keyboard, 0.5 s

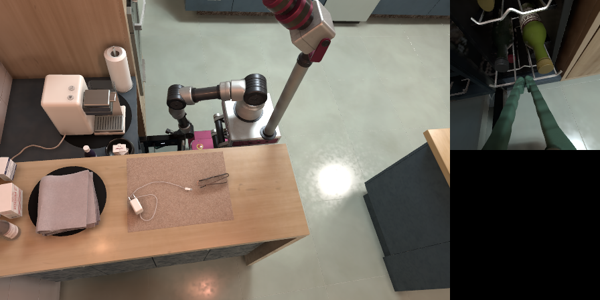R -187 1810 930, -75 65 -11, -15 -1 99, 0. Camera 2219, 13 88 45, 99 -14 0

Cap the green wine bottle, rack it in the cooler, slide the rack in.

> a75 s12 k1 j5
